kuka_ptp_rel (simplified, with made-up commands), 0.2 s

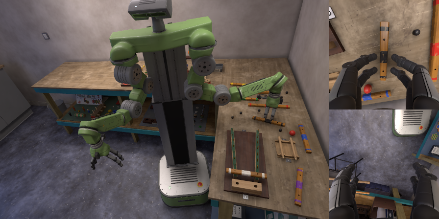R joints 28 -36 93 61 106 164 -12, 386 -361 145, 0 0 -100, 0 100 0, 126, tips 18 -74 147, 18 74 147, -18 74 147, -18 -74 147. L joints 88 -22 77 52 130 135 8, 92 598 60, 0 0 -100, -84 55 0, 31, tips 18 23 146, 18 -24 147, -18 -24 146, -18 24 146. Torso joints 737. Base. Camera 1013 55 955, -78 -8 -62, 2 99 -15

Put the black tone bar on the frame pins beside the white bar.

L: PTP_REL {A1 0.04, A2 0.48, A3 -2.18, A4 0.62, A5 1.30, A6 -1.90, A7 1.26}
L: GRIP(31.1)
